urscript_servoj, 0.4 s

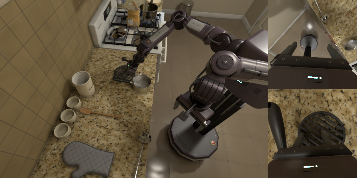R joints 22 91 -53 86 -33 -14 121, 448 -641 943, 41 -31 -86, -60 -80 0, 60. L joints 135 -11 -121 63 -78 57 157, 508 -60 1273, 0 0 -100, 0 -100 0, 110. Torso joints 840. Camera 819 1 1822, -33 -46 -83, -81 59 0
servoj([0.3887, 1.5900, -0.9242, 1.5031, -0.5802, -0.2388, 2.1073]) # right
rq_move(116) # right
servoj([2.3577, -0.1902, -2.1193, 1.1002, -1.3545, 0.9927, 2.7464]) # left
rq_move(0) # left
set_torso([0.840])

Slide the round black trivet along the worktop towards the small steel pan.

servoj([0.3982, 1.5537, -0.9134, 1.4953, -0.6077, -0.2604, 2.0955]) # right
rq_move(115) # right
servoj([2.3582, -0.1970, -2.1243, 1.0915, -1.3555, 0.9994, 2.7424]) # left
